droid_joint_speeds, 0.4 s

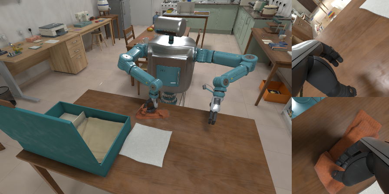R joints 108 8 -109 83 94 -82 -27, 500 -82 847, 14 -72 -68, -13 66 -74, 6, tips 15 38 123, 21 58 124, 4 60 124. L joints 118 75 -112 117 62 -56 52, 528 347 902, 0 0 -100, -100 0 0, 64, tips 15 -7 124, 21 -86 125, 4 -86 126. Torso joints 218. Base. Camera 1305 206 1592, -75 -26 -60, -31 95 -2

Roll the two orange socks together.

[-0.05, 0.13, 0.07, 0.07, 0.01, 0.13, -0.04, 1.00, 0.000, 0.000, 0.000, 0.000, 0.000, 0.000, 0.000, 0.000, 0.000, 0.00, 0.00, 0.00, 0.00, 0.00, 0.00, 0.00, 0.33, 0.000, 0.000, 0.000, 0.000, 0.000, 0.000, 0.000, 0.000, 0.000, 0.000, 0.000, 0.000, 0.000]
